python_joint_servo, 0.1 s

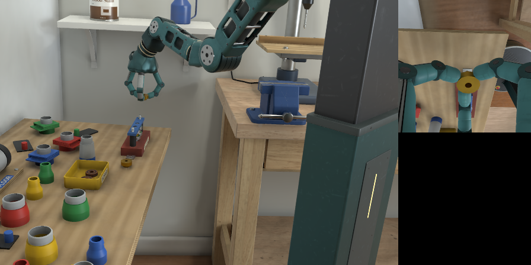R joints 7 32 73 14 -66 159, 618 -40 102, 0 0 -100, -97 -23 0, 23, tips 0 -15 135, 19 11 135, -20 12 135. Torso joints 740. Base. Camera -500 880 501, 65 -69 -33, -72 -70 6
arm.servo_j([0.120, 0.553, 1.267, 0.242, -1.159, 2.774])
arm.gripper.move(0.023)
arm.move_thumb(0.000, -0.015, 0.135)
arm.move_index(0.019, 0.011, 0.135)
arm.move_middle(-0.020, 0.012, 0.135)
torso.move(0.740)
base.move(0.000, 0.000, 0.000)

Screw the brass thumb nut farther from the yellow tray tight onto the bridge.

arm.servo_j([0.108, 0.501, 1.395, 0.371, -1.295, 2.581])
arm.gripper.move(0.008)
arm.move_thumb(0.000, -0.011, 0.132)
arm.move_index(0.009, 0.006, 0.129)
arm.move_middle(-0.010, 0.006, 0.129)
